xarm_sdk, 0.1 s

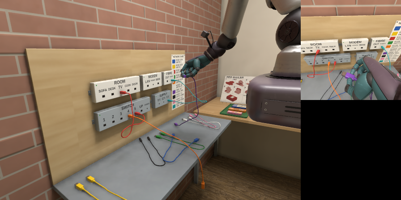R 465 -181 1176, 23 55 -81, 93 -38 0, 3, tips 20 34 107, 18 59 109, 6 45 63, -10 43 56, -22 41 51. Base. Camera 80 568 1278, 61 -76 -24, -79 -62 -4
arm.set_servo_cartesian([465.2, -181.2, 1176.2, 179.9, -36.2, 67.7])
arm.set_gripper_position(27)
arm.move_thumb(19.5, 34.1, 106.9)
arm.move_index(18.0, 59.0, 109.0)
arm.move_middle(6.0, 45.4, 62.6)
arm.move_ring(-10.1, 43.2, 55.5)
arm.move_little(-21.8, 41.5, 51.1)
base.move(0.0, 0.0, 0.0)

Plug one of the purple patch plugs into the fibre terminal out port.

arm.set_servo_cartesian([465.0, -215.2, 1243.7, 180.0, -36.7, 57.7])
arm.set_gripper_position(0)
arm.move_thumb(21.2, 60.7, 86.8)
arm.move_index(25.1, 32.0, 87.8)
arm.move_middle(6.0, 45.4, 62.5)
arm.move_ring(-10.2, 43.5, 55.2)
arm.move_little(-21.4, 41.4, 51.1)
base.move(0.1, 0.0, 0.0)
